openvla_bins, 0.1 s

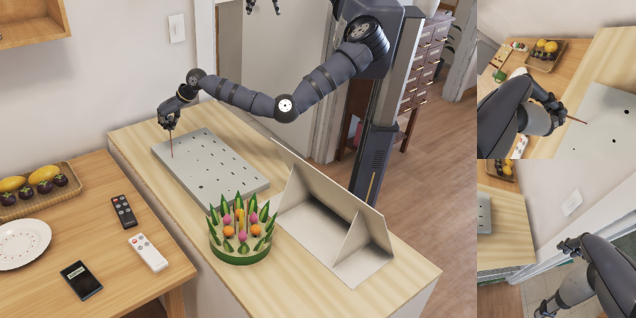R 101 -596 1633, -1 80 60, -100 -5 4, 96, tips 15 -12 123, 21 106 124, 4 106 125, -13 107 122, -28 104 102. L -246 -118 1465, -1 80 60, 100 -1 3, 0, tips 15 -42 124, 23 -50 126, 6 -51 125, -10 -40 65, -22 -39 58. Base. Camera 959, 2 -80 -60

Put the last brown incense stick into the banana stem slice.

128 128 128 128 128 128 255 128 128 128 128 128 128 128 128 128 128 128 128 128 128 128 128 128 128 128 128 128 1 128 128 128 128 128 128 128 128 128 128 128 128 128 128 128 128 128 128
